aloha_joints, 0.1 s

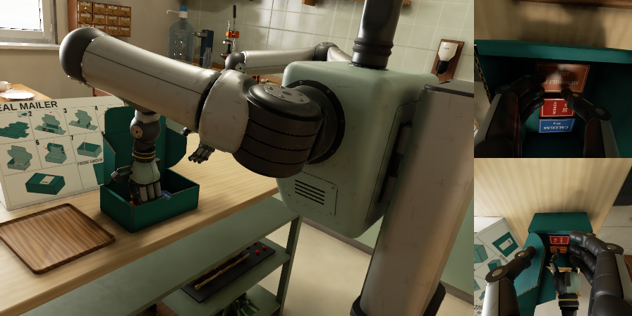R joints 104 39 -108 98 -54 15 -27, 588 -99 974, 12 41 -90, -99 2 -12, 55, tips 0 -38 145, 23 35 146, 0 35 147, -23 35 147. L joints 101 19 -120 91 -60 5 -19, 570 91 861, 9 -3 -100, 100 -2 9, 26, tips 0 22 145, 23 -20 147, 0 -21 147, -23 -21 147. Torso joints 727. Base. Camera -194 650 1380, 58 -74 -35, -75 -65 12
[1.758, 0.328, -2.096, 1.588, -1.044, 0.092, -0.327, 0.20, 0.000, 0.022, 0.145, 0.023, -0.020, 0.147, 0.000, -0.021, 0.147, -0.023, -0.021, 0.147, 1.814, 0.679, -1.891, 1.712, -0.937, 0.265, -0.467, 0.44, 0.000, -0.038, 0.145, 0.023, 0.035, 0.146, 0.000, 0.035, 0.147, -0.023, 0.035, 0.147, 0.727, 0.000, 0.000, 0.000]

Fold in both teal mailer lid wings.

[1.745, 0.339, -2.100, 1.594, -1.025, 0.078, -0.332, 0.25, 0.000, 0.022, 0.145, 0.023, -0.030, 0.150, 0.000, -0.026, 0.148, -0.023, -0.021, 0.147, 1.808, 0.679, -1.887, 1.844, -0.883, 0.084, -0.404, 0.44, 0.000, -0.038, 0.145, 0.023, 0.036, 0.146, 0.000, 0.036, 0.147, -0.023, 0.036, 0.147, 0.727, 0.000, 0.000, 0.000]
